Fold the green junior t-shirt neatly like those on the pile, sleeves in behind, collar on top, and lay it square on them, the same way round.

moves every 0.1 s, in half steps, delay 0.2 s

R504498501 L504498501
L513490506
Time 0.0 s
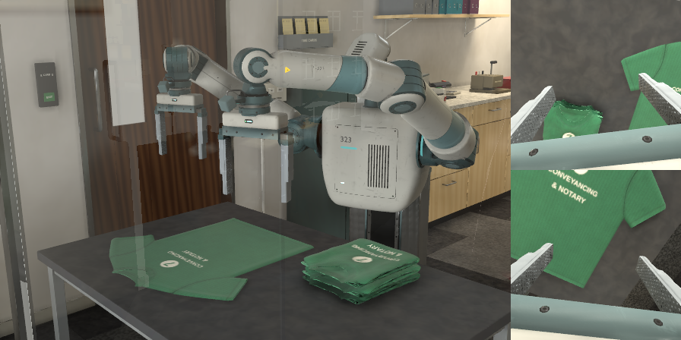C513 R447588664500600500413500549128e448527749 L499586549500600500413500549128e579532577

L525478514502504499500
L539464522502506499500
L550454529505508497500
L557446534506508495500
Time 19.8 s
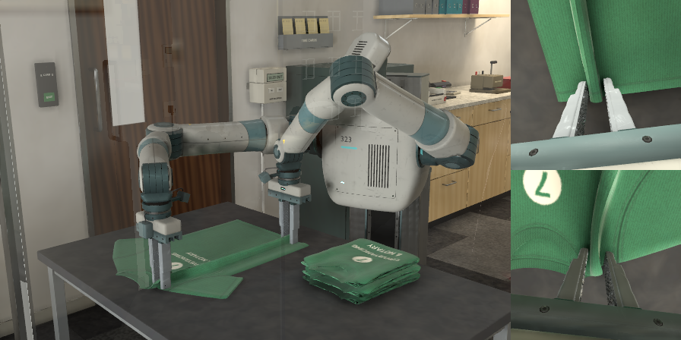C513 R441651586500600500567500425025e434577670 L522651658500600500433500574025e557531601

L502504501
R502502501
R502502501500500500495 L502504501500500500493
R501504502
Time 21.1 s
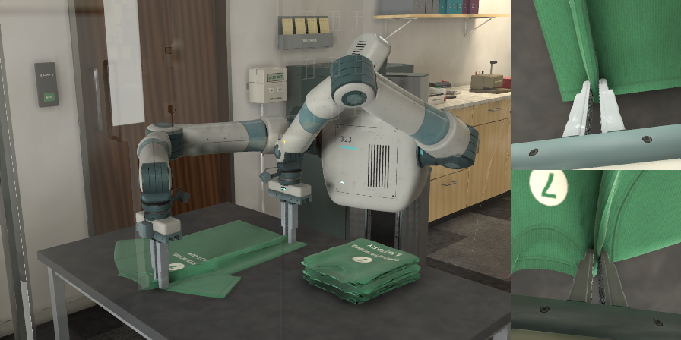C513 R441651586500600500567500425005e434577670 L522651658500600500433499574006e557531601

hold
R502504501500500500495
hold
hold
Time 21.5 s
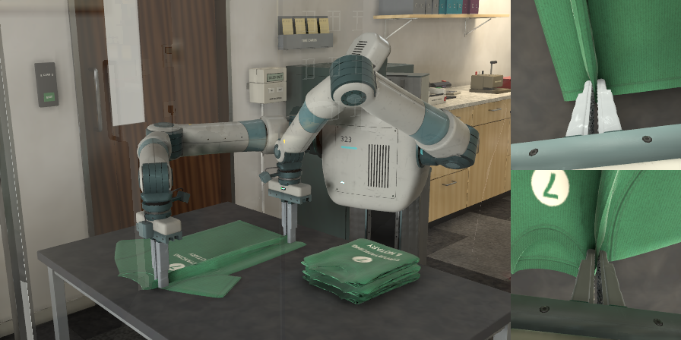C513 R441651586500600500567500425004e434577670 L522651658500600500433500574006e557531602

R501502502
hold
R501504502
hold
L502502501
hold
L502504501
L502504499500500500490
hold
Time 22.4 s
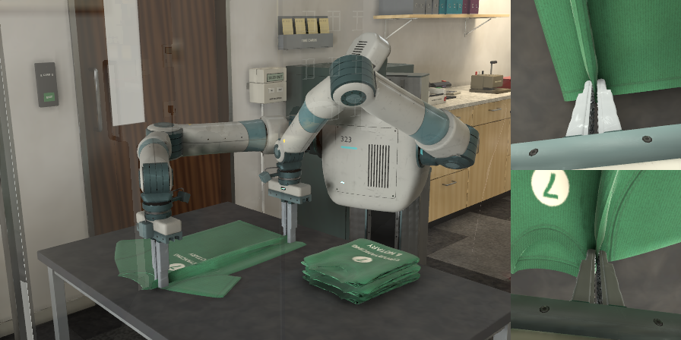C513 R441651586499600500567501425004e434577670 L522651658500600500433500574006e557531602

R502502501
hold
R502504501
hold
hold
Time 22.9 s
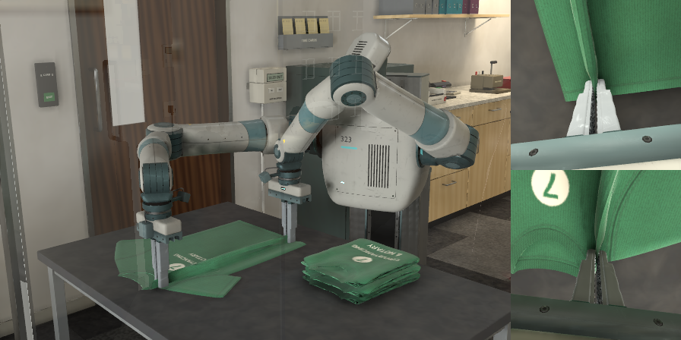C513 R441651586499600500567501425004e434577670 L522651658500600500433500574005e557531601

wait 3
R499494502 L502494501
R499484504 L501484502
R496472505 L499472504
R498462506 L498462506
R498454508 L498456508
R498452508 L498454508
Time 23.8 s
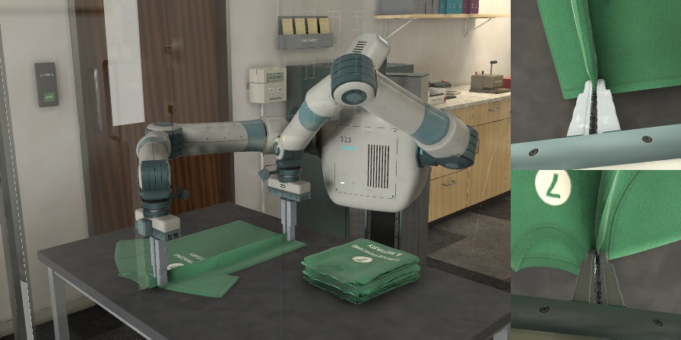C513 R440648586500600500567501425004e434576671 L522647658500600500433500574005e559529601

R496448507 L498452508
R496448507 L498450508
R496446507 L496448507
R496446507 L496448507
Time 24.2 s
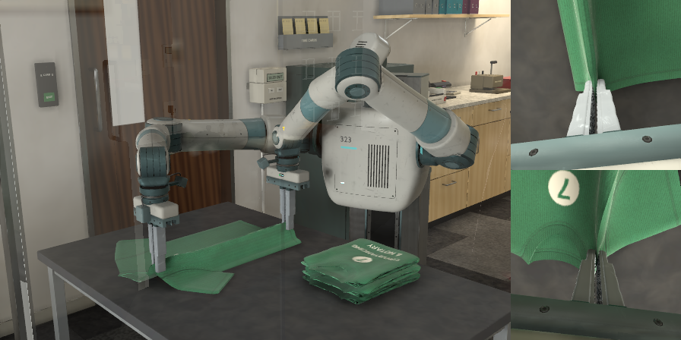C513 R439640587500600500567501425004e434573672 L521639659500600500433500574005e561526601

R496448507500498500500 L496450507
R496450507e502478501 L498452508
R496452507e503476505 L498456508501500498500
R496456505e503478503 L498458508e511486503
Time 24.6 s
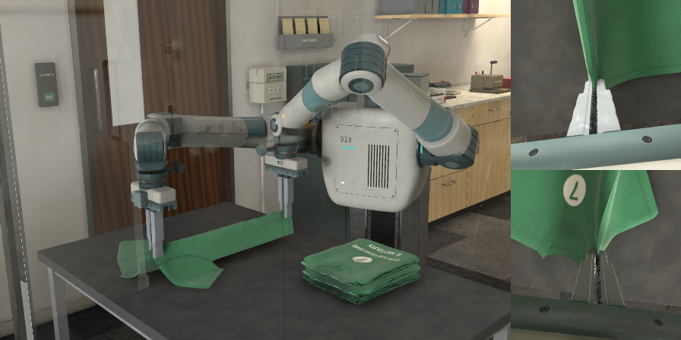C513 R438631588500600500567500426004e434569673 L520631661500600500433500574005e564523601

R498462506 L498462506e510488503
R499466504500500500500 L498468506
L501480504
R501488502 L501490502
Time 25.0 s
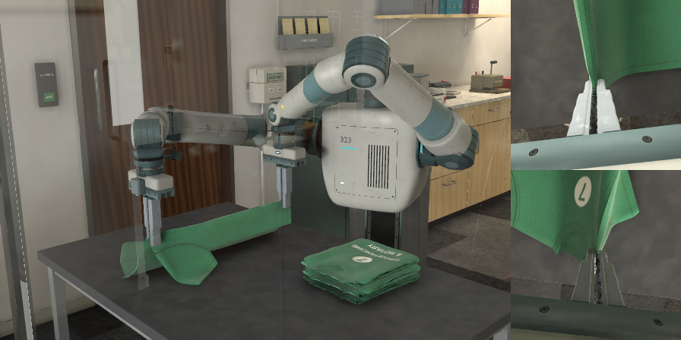C513 R437625589500600500567500426004e434565674 L519624662501600500433501574005e566520602

hold
R502496501
hold
hold
hold
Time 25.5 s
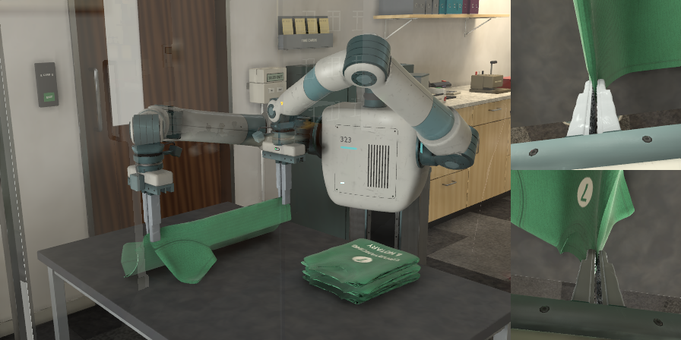C513 R437623589500600500567500426004e434565674 L519623662501600500433501574005e566519602

R502496501 L504496501
R502486501e501492498 L504488501e499492498
R502472501e501476498 L504472501e499478498
R504454501e501460498 L502456501e499462496
R504440501e501450496 L502440501e501452496
R504434501e501446496 L502436501e503448497
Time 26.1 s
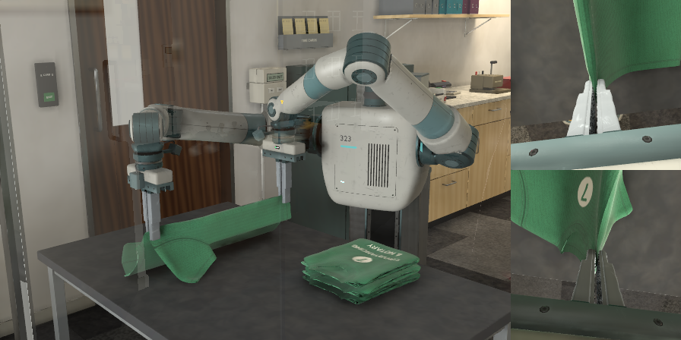C513 R437621589500600500567500426004e434561674 L519620662501600500433501574005e566516602

R502438501e501448496 L504438501e501450496
R502444501e501450496 L504444501e499452496
R502444501e501450496 L502446501e499450496
R502446501e501450496 L502448501e499450498
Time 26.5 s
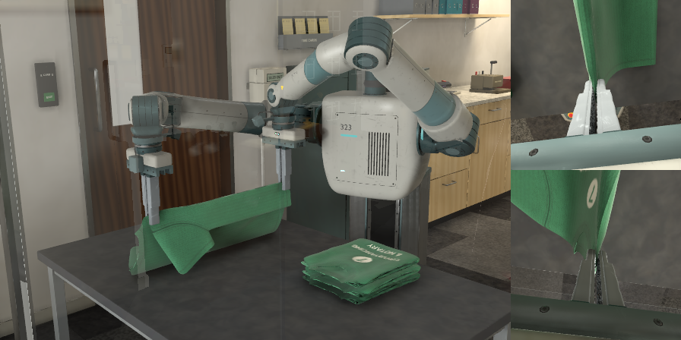C513 R437610589500600500567500426004e434551674 L519610662501600500433501574005e567506602

R504446501e501450498 L502448501e499452498
R504448501e501452498 L504448501e499454498
R504448501e501452498 L504448501e499454498
R502450501e501454498 L504452501e497456497
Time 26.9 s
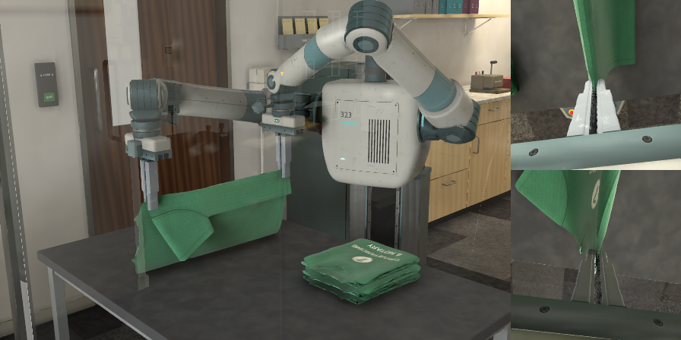C513 R437602589500600500567500426004e434542674 L519601662501600500433501574005e567497602

R502460501e499458498 L502462501e492458498
R502476501 L502478501
hold
hold
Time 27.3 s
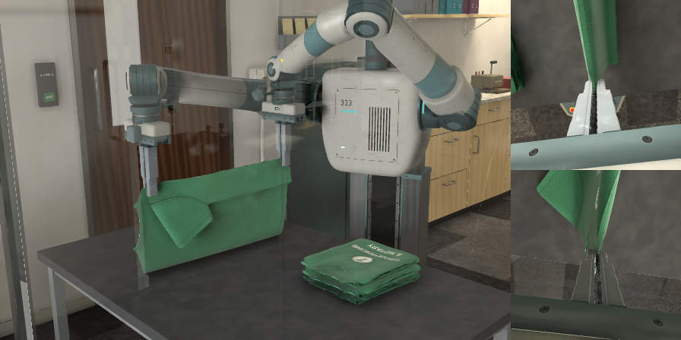C513 R437594589500600500567500426004e434535674 L519594662501600500433500574005e566490602

L504496501
hold
hold
hold
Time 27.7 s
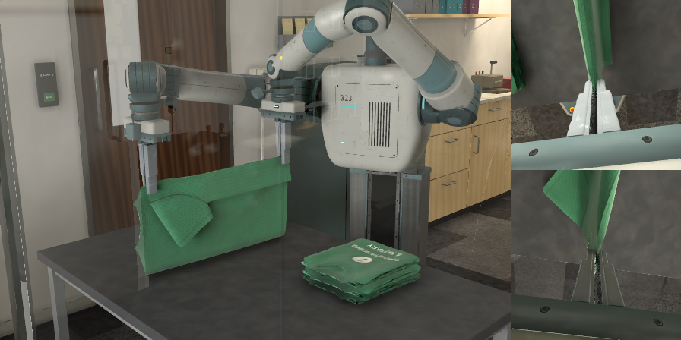C513 R437594589500600500567500426004e434535674 L519593662501600500433501574005e566489602

R504492499498500499500 L501496502499500502500
R507488498 L499494504
R507482498 L499486504
R504476499 L501478504
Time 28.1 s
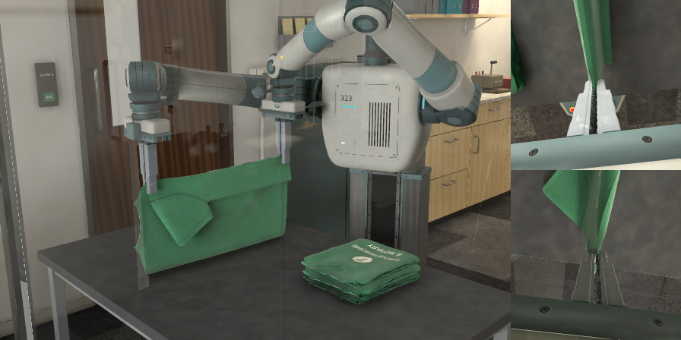C513 R437593589500600500567500426004e434535674 L518593662500600500433500574005e566489602

R504468501 L503470503
R504462501 L504464501
R504458501 L504458499
R502454501 L504454501
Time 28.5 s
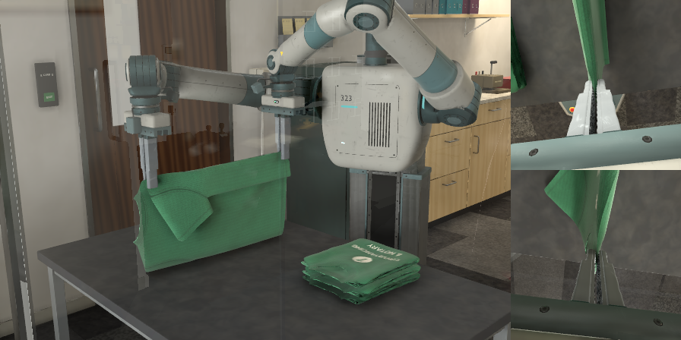C513 R437589589500600499567499426004e434533674 L518589662500600500433500574005e567487602

R502448501 L504450501
R501444502 L502446501
R503442503500502500500e511468493 L504442499
R503438503 L507440498
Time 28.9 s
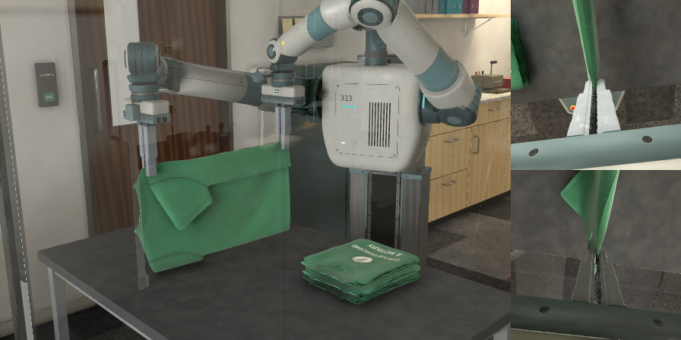C513 R437581589500600499567499426004e435529673 L518581662500600500433500574005e570485602

R501436502500504500500 L512438493502504501500
R501436504500506500500 L516438488500506500500
R500438508502510501500 L522438482500510500500e535484479
R499438510501512502500 L528440475500512500500e540484478
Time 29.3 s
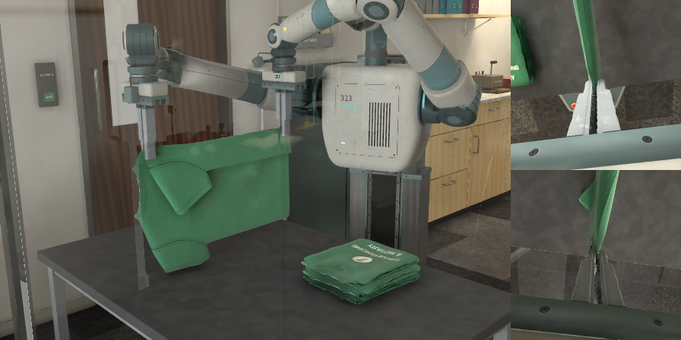C513 R437570589501600499566499425004e437524672 L519571661500600500434500576005e575482600

R498440514499514502500e511460503 L532442470500514500500
R500442515500516500500e513456506 L538444465500516500500
R499444516500520500500e512458508 L540446458500518500500
R499446518500522500500e514456510 L543448452500520500500
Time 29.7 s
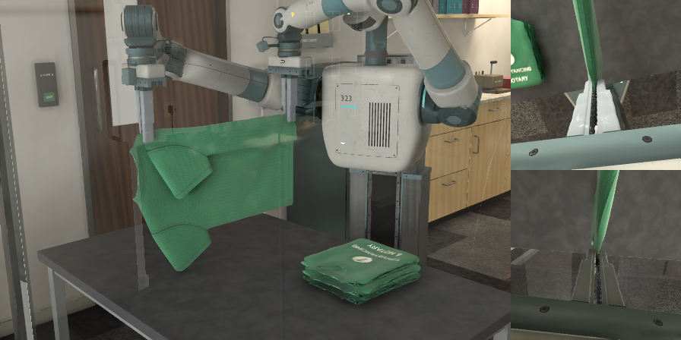C513 R436561591500600500560500420004e439517673 L524561656499600500440499580005e582479596

R498452520500522500500e512458514 L545454447500522500500
R499456523500524500500e510464516 L548458443498524499500
R502462528500526500500 L549464440499526498500
R503470530500528500500 L549470435499528498500
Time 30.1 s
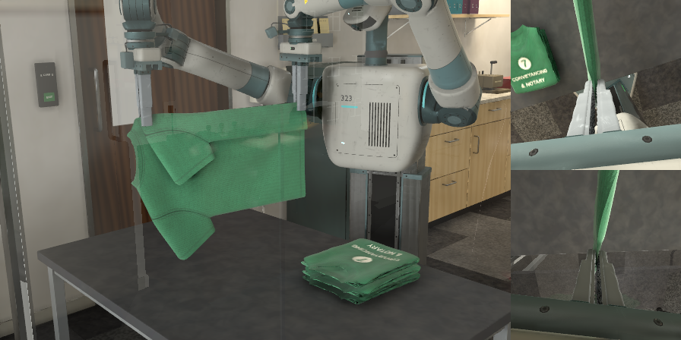C513 R435552594500600500549499413004e441510676 L531553647499600500451499587005e592479588

R505478531500530500500 L548478431501530498500
R507484531500530500500 L549486427500530500500
R511490533500530500500 L548492423500532500500
R514492536500532500500 L547496420498532499500
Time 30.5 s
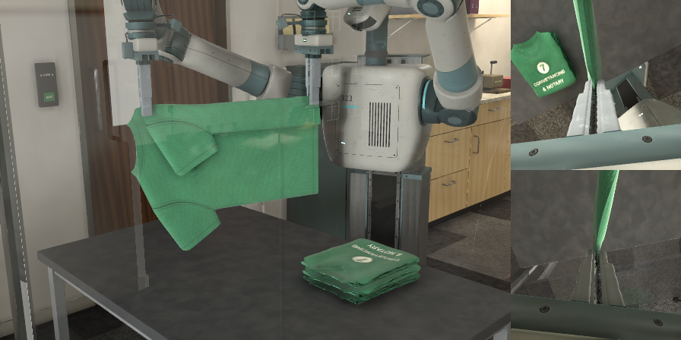C513 R436549599500600499533499406004e440508681 L539549635500600501467499594005e602483578

R518496539500532500500 L545498418498532499500
R521498542502532501500 L542498416498532499500
R523498540502534499500e494496534 L538498413498532499500
R528496540501534498500e495494532 L536500413498534499500
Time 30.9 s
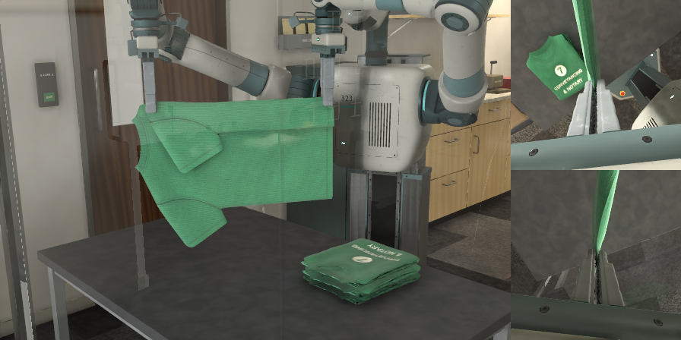C513 R438548606500600499515499401004e438508687 L546548621499600501486499599005e612491568

R530496540500534500500e496492534 L534500414498534499500
R532498541500534500500 L530498415498534499500
R536498540500534500500 L527498416500532500500e550534473
R538498541501532498500 L523498415500532500500e555516483
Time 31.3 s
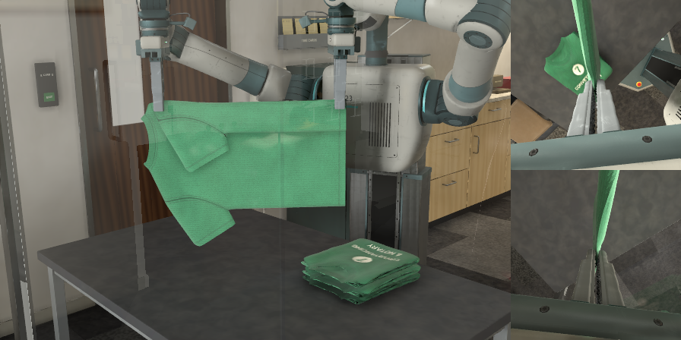C513 R442548612500600499494499400004e437506694 L551548606499600500506500600005e621499560

R540498539501532498500 L521500416498532499500e552514486
R543498538501532498500 L518498420498532499500e545510490
R544498534502530501500 L515500423498530499500e539506495
R545496532502528501500 L512498426498530499500e533506495
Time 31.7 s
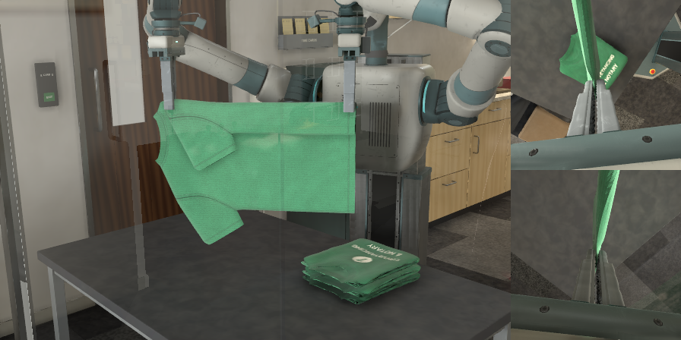C513 R449548619500600499475499403004e436506700 L554548592500600501525499597005e629502558

R545498530500528500500 L509498429498528501500e528506496
R545496530501528498500 L507498435499528502500e523502499
R544498528501526498500 L504498439499526502500e516504496
R543496525501524498500 L502498444498524499500e508510494
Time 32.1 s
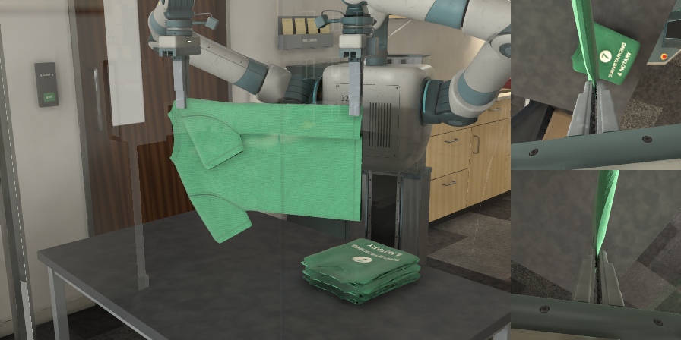C513 R456548624500600499459499409004e437505704 L556548579500600501541499591005e635503557

R542498521500522500500 L503498449498522499500e507504498
R539498518500520500500 L501500454498520499500e507494504
R537498517500518500500 L499498460500518500500e505494504
R533496516500516500500 L500498466499516502500
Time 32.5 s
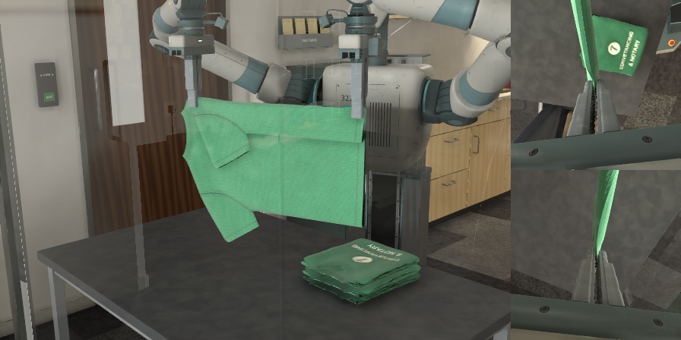C513 R462548627500600499447500415004e437503706 L556549570500600501553499585005e637503557

R527498514500512500500 L500498471498512501500
R522498511501510498500 L501498477498510499500
R517498507 L501498484
R513498506500506500500 L501498490500506500500
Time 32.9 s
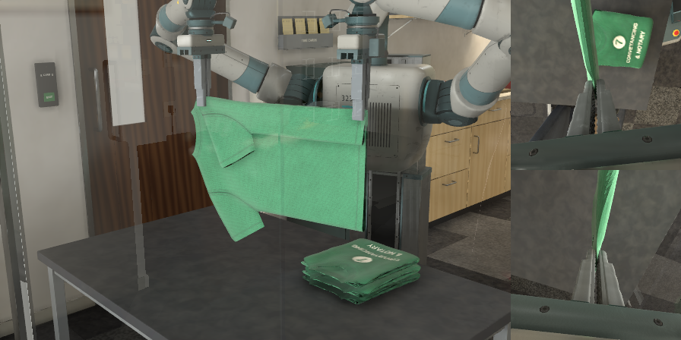C513 R467548630500600499440499420004e438502707 L555548564500600500559500580005e637503557

L501498496
hold
R504496501
hold
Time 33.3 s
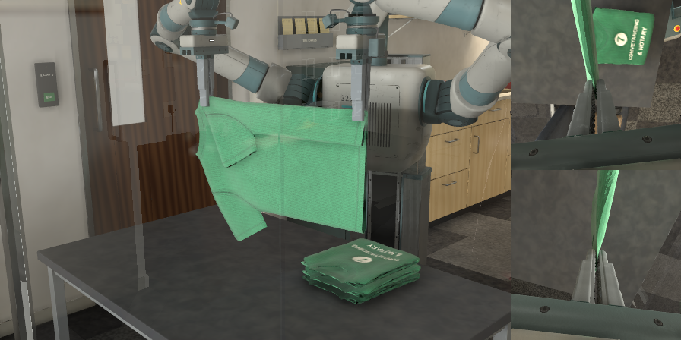C513 R468548630500600499438500421004e438502707 L555548563500600500561500579005e637504557

hold
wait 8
B500500498
B500500490
B500500477
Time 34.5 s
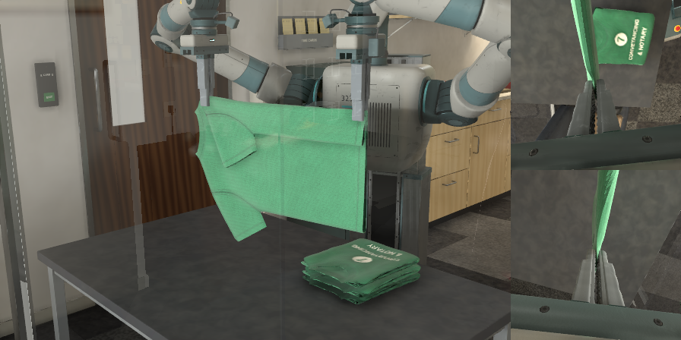C513 R468548630500600499438500421004e438502707 L555548563500600500562500579005e636504557

B500500463
B500500451
B500500441
B500500434
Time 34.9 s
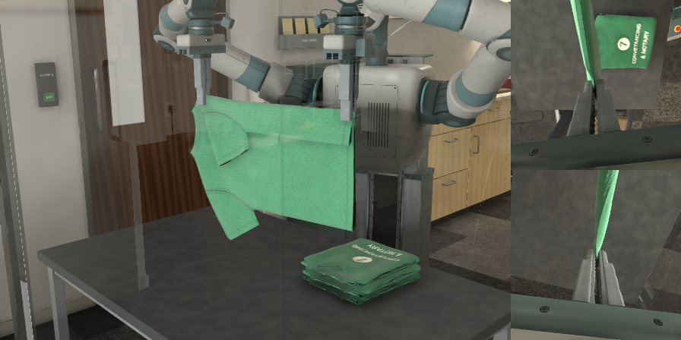C513 R464548640500600500432500427004e440502723 L544548566500600501568500573005e622504553

B500500429
B500500425
B500500425
B500500428
